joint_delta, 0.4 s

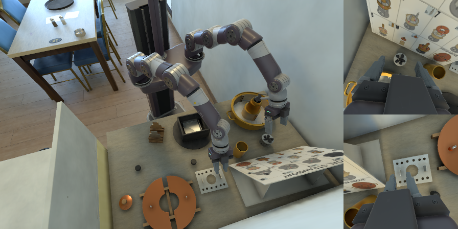R joints -12 62 3 57 -25 35 48, 697 -113 79, 44 -15 -88, -33 -95 0, 30. L joints 3 58 -13 73 5 34 -9, 692 210 158, 46 -2 -89, -6 -100 0, 84. Torso joints 643. Base. Camera 795 -389 877, -50 26 -83, 52 85 -5

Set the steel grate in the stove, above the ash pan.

R501518490476506510490500 L500500500500500501500500 B500500500
